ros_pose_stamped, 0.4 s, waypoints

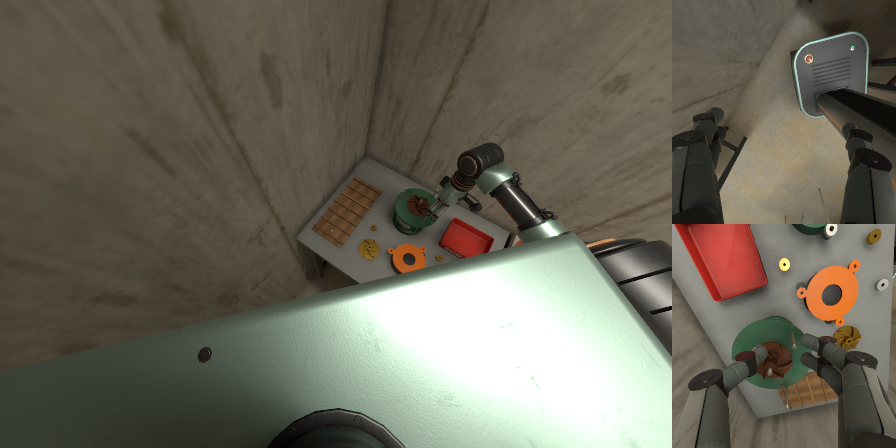R 384 -426 224, 0 0 -100, -45 89 0, 36, tips 0 -27 145, 12 26 147, -12 26 146. L 69 274 54, 0 0 -100, -27 -96 0, 126, tips 0 75 146, 12 -74 147, -12 -74 147. Base. Camera 109 -16 867, 42 -10 -90, -23 -97 0
right_pose: {position: {x: 0.3845, y: -0.4258, z: 0.2240}, orientation: {x: -0.230, y: 0.973, z: 0.001, w: 0.002}}
right_gripper: {position: 0.0358}
right_thumb: {thumb_x: 0.0000, thumb_y: -0.0270, thumb_z: 0.1453}
right_index: {index_x: 0.0115, index_y: 0.0259, index_z: 0.1467}
right_middle: {middle_x: -0.0115, middle_y: 0.0260, middle_z: 0.1464}
left_pose: {position: {x: 0.0688, y: 0.2744, z: 0.0537}, orientation: {x: -0.991, y: 0.136, z: 0.000, w: 0.001}}
left_gripper: {position: 0.1261}
left_thumb: {thumb_x: 0.0000, thumb_y: 0.0750, thumb_z: 0.1455}
left_index: {index_x: 0.0115, index_y: -0.0736, index_z: 0.1467}
left_middle: {middle_x: -0.0115, middle_y: -0.0739, middle_z: 0.1468}
base: {forward: 0.0000, left: 0.0000, turn_left: 0.000}

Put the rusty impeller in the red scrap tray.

right_pose: {position: {x: 0.4684, y: -0.4196, z: 0.2087}, orientation: {x: -0.206, y: 0.979, z: -0.002, w: 0.003}}
right_gripper: {position: 0.0360}
right_thumb: {thumb_x: 0.0000, thumb_y: -0.0268, thumb_z: 0.1453}
right_index: {index_x: 0.0115, index_y: 0.0258, index_z: 0.1468}
right_middle: {middle_x: -0.0115, middle_y: 0.0269, middle_z: 0.1465}
left_pose: {position: {x: 0.0703, y: 0.2749, z: 0.0534}, orientation: {x: -0.991, y: 0.136, z: 0.000, w: 0.001}}
left_thumb: {thumb_x: 0.0000, thumb_y: 0.0752, thumb_z: 0.1454}
left_index: {index_x: 0.0115, index_y: -0.0741, index_z: 0.1465}
left_middle: {middle_x: -0.0115, middle_y: -0.0740, middle_z: 0.1467}
base: {forward: 0.0000, left: 0.0000, turn_left: 0.001}
